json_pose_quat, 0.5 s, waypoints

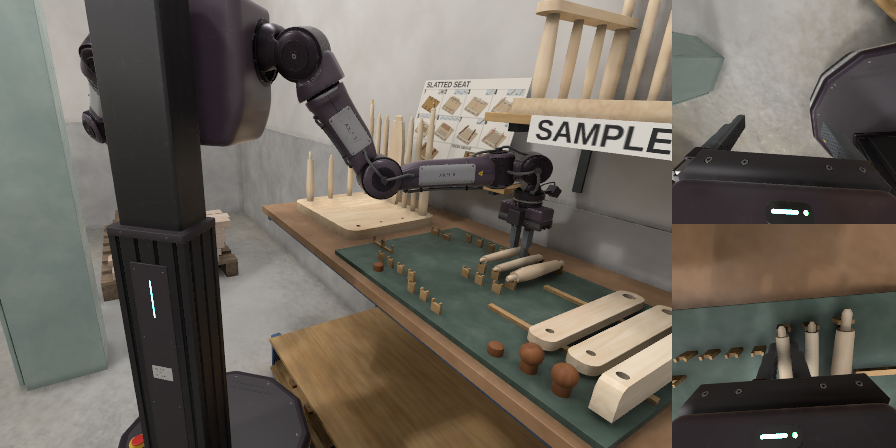R 221 -740 812, 2 -3 -100, -74 -67 1, 17. L 188 269 575, -1 23 -97, -29 -93 -22, 110. Base. Camera -720 -475 1162, 93 20 -32, 22 -98 3
{"right": {"position": [0.221, -0.740, 0.812], "rotation": [0.009, 0.913, -0.407, 0.013], "gripper": 0.017}, "left": {"position": [0.188, 0.269, 0.575], "rotation": [0.113, -0.983, 0.146, 0.021], "gripper": 0.110}, "base": [0.000, 0.000, 0.000]}

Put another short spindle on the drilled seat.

{"right": {"position": [0.252, -0.687, 0.851], "rotation": [0.066, 0.937, -0.342, 0.020], "gripper": 0.000}, "left": {"position": [0.187, 0.269, 0.574]}}
